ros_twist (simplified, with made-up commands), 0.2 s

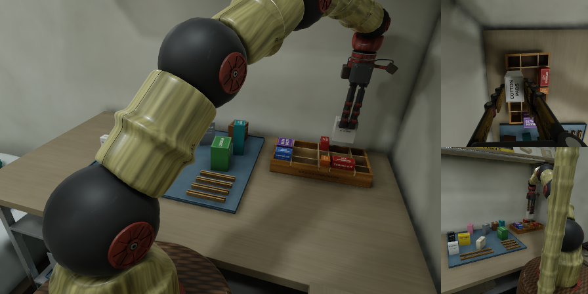R 653 -486 160, 0 1 -100, -98 19 0, 41. Base. Camera -209 -159 515, 87 7 -49, 9 -100 1

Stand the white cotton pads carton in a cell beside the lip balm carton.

twist: {linear: {x: 0.000, y: 0.001, z: -0.069}, angular: {x: 0.00, y: 0.00, z: 0.00}}
gripper: {position: 0.038}
cmd_vel: {linear: {x: 0.000, y: 0.000}, angular: {z: 0.00}}
